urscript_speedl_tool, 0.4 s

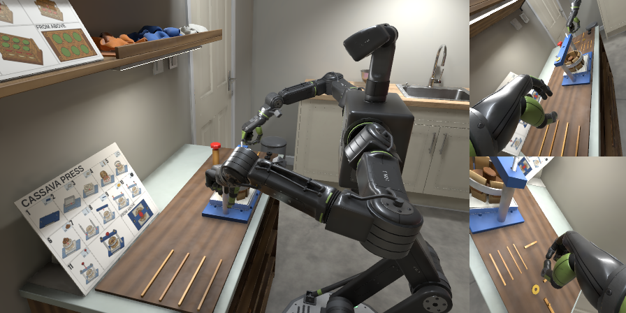R 77 566 1406, -1 100 1, -97 0 -25, 0, tips 17 37 106, 19 53 108, 6 43 74, -10 40 66, -22 39 60. L -20 461 778, -8 97 25, 33 26 -91, 35, tips 15 -22 124, 24 -72 125, 6 -72 125, -10 -40 66, -21 -39 60. Base. Camera 699, 0 40 91, 100 0 0

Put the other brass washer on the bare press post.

speedl(in_tool([-0.078, -0.060, 0.101, 0.00, 0.00, 0.00]), a=5) # right
rq_move(201) # right
set_thumb([-0.002, -0.038, 0.003]) # right
set_index([-0.006, 0.052, 0.001]) # right
set_middle([0.000, 0.000, 0.000]) # right
set_ring([0.000, 0.000, 0.000]) # right
set_little([0.000, 0.000, 0.000]) # right
speedl(in_tool([0.000, 0.001, 0.000, 0.00, 0.00, 0.00]), a=5) # left
rq_move(160) # left
set_thumb([0.000, 0.000, 0.000]) # left
set_index([0.000, 0.000, 0.000]) # left
set_middle([0.000, 0.000, 0.000]) # left
set_ring([0.000, 0.000, 0.000]) # left
set_little([0.000, 0.000, 0.000]) # left
set_base([0.000, 0.000, 0.000])
